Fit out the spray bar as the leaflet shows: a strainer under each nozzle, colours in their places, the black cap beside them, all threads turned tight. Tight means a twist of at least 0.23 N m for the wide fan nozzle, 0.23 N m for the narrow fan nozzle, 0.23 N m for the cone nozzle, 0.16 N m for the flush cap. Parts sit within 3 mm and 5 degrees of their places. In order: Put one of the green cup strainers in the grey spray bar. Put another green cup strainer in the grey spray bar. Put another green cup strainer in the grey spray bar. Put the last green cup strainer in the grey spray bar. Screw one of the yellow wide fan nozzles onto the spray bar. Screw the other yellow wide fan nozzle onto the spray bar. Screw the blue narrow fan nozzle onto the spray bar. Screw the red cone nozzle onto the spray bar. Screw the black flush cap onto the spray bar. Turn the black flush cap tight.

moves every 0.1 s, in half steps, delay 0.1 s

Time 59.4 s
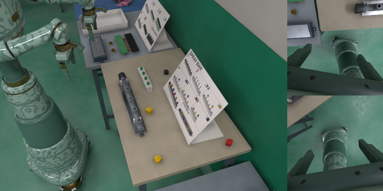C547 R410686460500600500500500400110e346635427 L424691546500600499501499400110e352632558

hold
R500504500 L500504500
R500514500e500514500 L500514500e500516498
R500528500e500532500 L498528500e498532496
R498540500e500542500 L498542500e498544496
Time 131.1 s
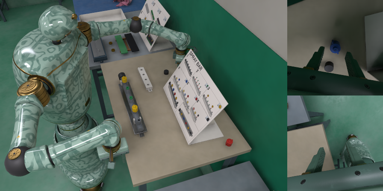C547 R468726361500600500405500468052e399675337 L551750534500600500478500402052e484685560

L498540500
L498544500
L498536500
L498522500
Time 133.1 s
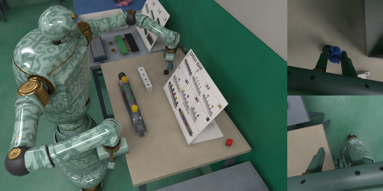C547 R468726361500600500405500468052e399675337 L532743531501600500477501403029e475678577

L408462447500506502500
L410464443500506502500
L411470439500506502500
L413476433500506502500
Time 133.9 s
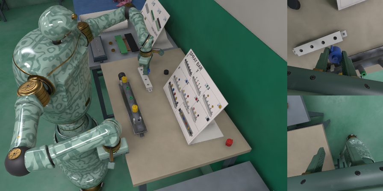C547 R468726361500600500405500468052e399675337 L495732505501600500470501405029e477670573

L422500420498506502500
L426500424498506502500
L439500437498506500500
L455500456
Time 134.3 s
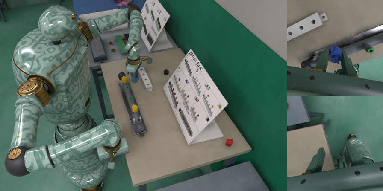C547 R468726361500600500405500468052e399675337 L480732488500600501466501406029e484666558

L476500476498502502500
hold
hold
hold
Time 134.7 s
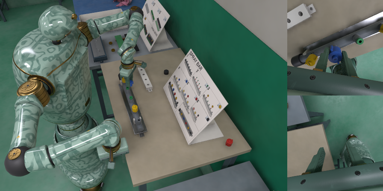C547 R468726361500600500405500468052e399675337 L475732484499600500464500407029e485666555

hold
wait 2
L492506503
L483514507
L479522508
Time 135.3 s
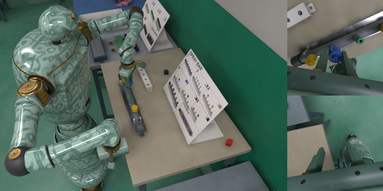C547 R468726361500600500405500468052e399675337 L474734484500600500464500407029e485667555

L481524509
L490524505
L498520502
L498516500
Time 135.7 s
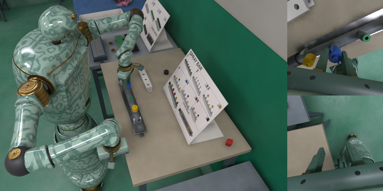C547 R468726361500600500405500468052e399675337 L472739486499600500464500407029e485670556

L498512500
L498510502
L500506502
L500504500
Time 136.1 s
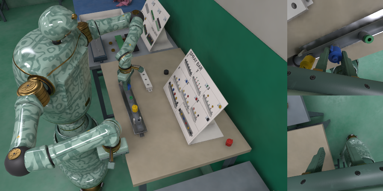C547 R468726361500600500405500468052e399675337 L471741486500600500464500407029e486672556

hold
hold
hold
L500504502
L500508500
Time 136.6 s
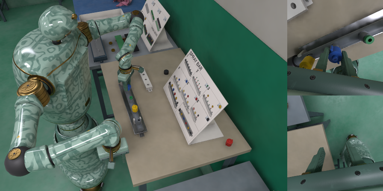C547 R468726361500600500405500468052e399675337 L472742486500600500464500407029e486672555

L498508500
L498506500500504498500
L500504500500524498500
L498500500500550500500
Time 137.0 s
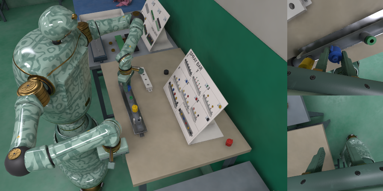C547 R468726361500600500405500468052e399675337 L472744486500600500458500409029e486674555

L498500500500578500500
L498500500500596500500
L498500500500606500500
L500500500500608500500
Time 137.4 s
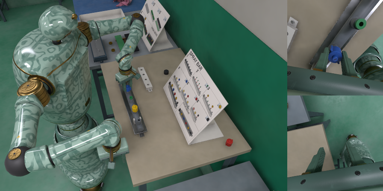C547 R468726361500600500405500468052e399675337 L472744485500600500411500454029e486678556

L500500500500608500500
L500498500500602500500e498528504
L500498500500580500500
L500498500500556500500
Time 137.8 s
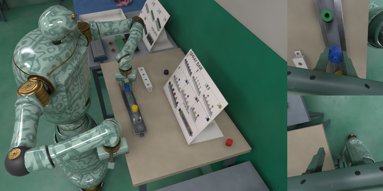C547 R468726361500600500405500468052e399675337 L472744485500600500403500524029e485683557

L500498500500534500500
L500498500500522500500
hold
hold
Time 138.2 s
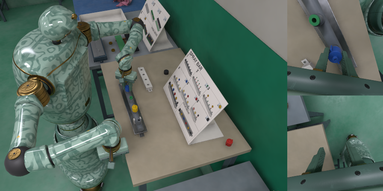C547 R468726361500600500405500468052e399675337 L472744485500600500408500540029e485684557

hold
L500498500500502500523
hold
hold
hold
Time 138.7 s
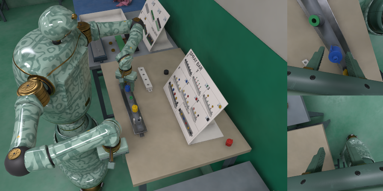C547 R468726361500600500405500468052e399675337 L472744485500600500409500540052e485684557

R498498502500512500500 L498490502
R496496502500536500500 L498476502
R494494502500564500500 L504458504500488500500
R490492503500588500500 L511436511500466500500
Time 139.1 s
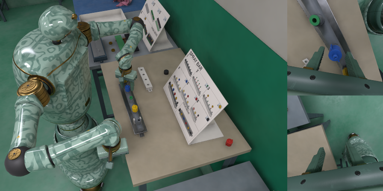C547 R467726361500600500401500486052e399676337 L472741486500600500408500540052e485680557

R488488505500600500500 L526432526502442500500
R483486507500606500500 L543444546502420500500
R481484509500608500500 L558462559500406500500
R481480509500606500500 L563478563500402500500
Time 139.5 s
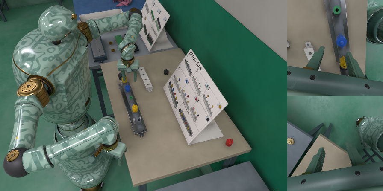C547 R464724362500600500417500556052e397677336 L479728493500600500400500493052e480668567

R479480510500606500500 L563488563500402500500
R477480510500606500500 L561496563502404500500
R477482508500606500500 L554498554502414500500
R479484506502606500500 L539500541502430498500
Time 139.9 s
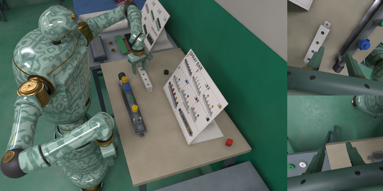C547 R460720364500600499481501598052e394677336 L492726506499600500429499429052e474666577

R483486507502606500500 L522500524500454498500
R486488505500606502500 L509498509500480498500
R490490505500596502500
R494494504500578500500
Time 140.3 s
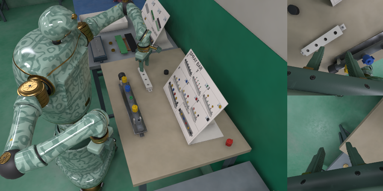C547 R457717365500600500555500583052e393678336 L496726510500600500452500412052e472665579

R496496502500552500500
R496496502500522500500
R498498500
hold
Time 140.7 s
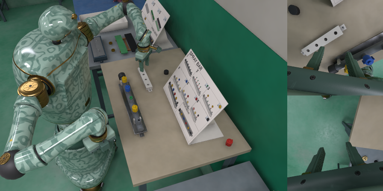C547 R456716366500600500578500562052e392679336 L496726510500600500452500412052e472665579

R500500500
hold
hold
B500498504
B500494512
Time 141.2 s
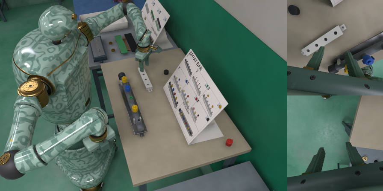C547 R456716366500600500578500563052e393679335 L496726511500600500452500412052e472665579

B501489522
B501484531
B501480539
B502476547
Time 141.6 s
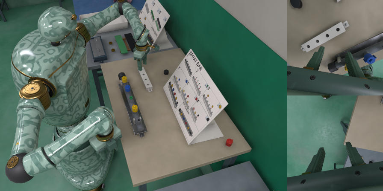C547 R465716367500600500572500569052e404679331 L492726514500600500460500409052e462665580

B503472555
B503468562
B503466567
B504464573
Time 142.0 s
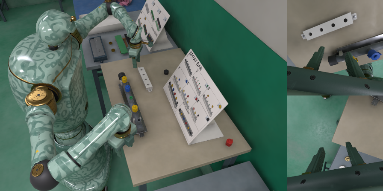C547 R481716371500600500559500581052e428679325 L482726521500600500476500403052e441665581

B504461578
R500500500 B504460579
B504458582
B505457584
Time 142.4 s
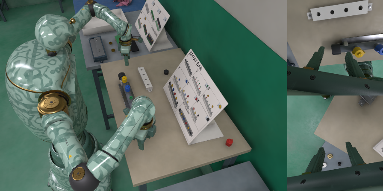C547 R502716381500600500538500592052e461679324 L467726527500600500500500400052e413665575

B505457584
B505458583
B504460580
B504461578
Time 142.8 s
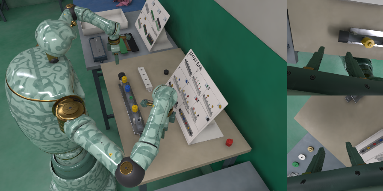C547 R520716397500600500514500599052e494679331 L451726530500600500524500403052e386665563

B504463573
B504465568
B503468562
B502472556
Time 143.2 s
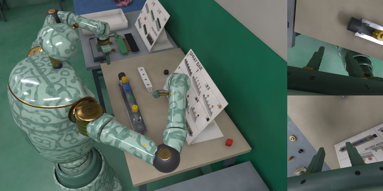C547 R532716412500600500494500600052e520679343 L437726528500600500543500410052e367665548

B502475549
B502479541
B501484533
B500488524
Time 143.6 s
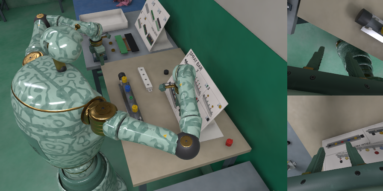C547 R538716423500600500481500598052e534679353 L429726526500600500555500416052e357665537

B500492515
hold
hold
hold
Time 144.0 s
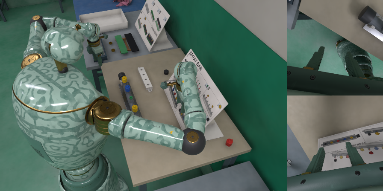C547 R539716426500600500479500598052e537679355 L427726526500600500557500418052e355665535

hold
hold
hold
hold
R505504482500522500500
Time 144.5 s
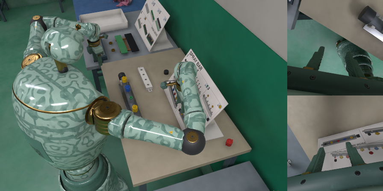C547 R539716425500600500479500598052e537679355 L427726526500600500557500418052e355665535

R515510461500548500500
R525518436500574500500
R533522418500590500500
R535526409500598500500
